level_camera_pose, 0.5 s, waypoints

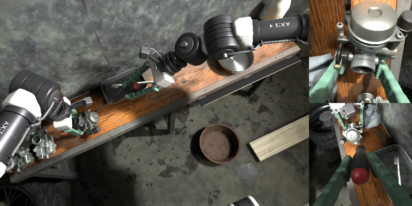R -118 636 297, -78 60 -19, -24 0 97, 26. L -337 775 218, -3 100 -1, 22 0 -98, 42. Camera 805, -5 93 37, 100 5 0
R471659324422560481476500597026 L416694305497600499522500402042

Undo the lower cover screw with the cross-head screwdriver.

R472658324422560481487515598000 L416695305497600499521500402033
